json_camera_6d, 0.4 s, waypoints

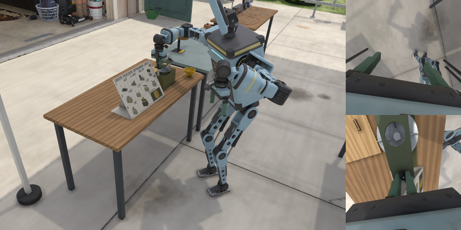R -111 -389 2241, -5 83 56, 90 28 -34, 13. L 223 -41 1440, -5 83 56, -34 -54 77, 110. Base. Camera 1134, 5 -83 -55
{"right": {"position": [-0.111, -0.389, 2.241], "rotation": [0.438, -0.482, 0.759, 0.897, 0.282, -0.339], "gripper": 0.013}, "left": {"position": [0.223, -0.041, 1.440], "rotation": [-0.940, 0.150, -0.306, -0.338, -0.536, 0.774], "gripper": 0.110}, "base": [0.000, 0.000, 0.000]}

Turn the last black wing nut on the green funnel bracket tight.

{"right": {"position": [-0.111, -0.389, 2.241], "rotation": [-0.082, -0.558, 0.826, 0.995, -0.001, 0.099], "gripper": 0.045}, "left": {"position": [0.223, -0.041, 1.440], "rotation": [-0.940, 0.151, -0.306, -0.338, -0.536, 0.774], "gripper": 0.110}, "base": [0.000, 0.000, 0.000]}
